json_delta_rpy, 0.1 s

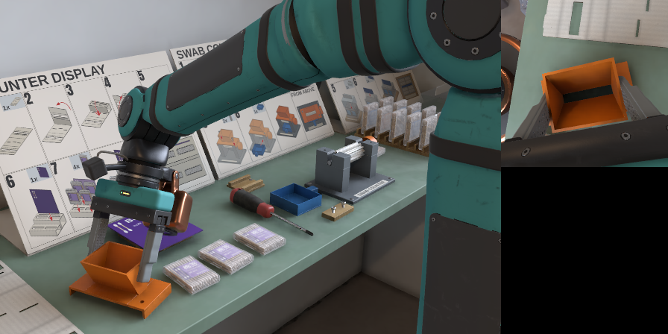R 543 129 48, -23 44 -87, 89 45 0, 80. Camera -125 416 500, 72 -58 -39, -62 -78 0

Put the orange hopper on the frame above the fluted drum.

{"arm": {"position": {"x": 0.3, "y": -1.0, "z": 11.1}, "grip": 0.64}}
